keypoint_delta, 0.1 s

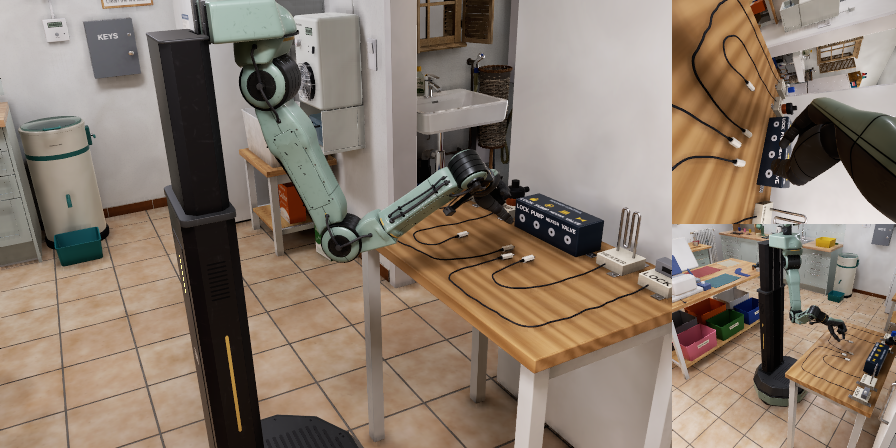R 396 604 1439, 65 75 11, -6 -9 99, 11, tips 20 35 148, 21 77 150, 8 53 90, -13 48 80. Base. Camera 753, -2 39 92, 100 5 0

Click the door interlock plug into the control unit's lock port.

R491536509514487511504490519t500501499i500501500m499500500r499500500 B500500500
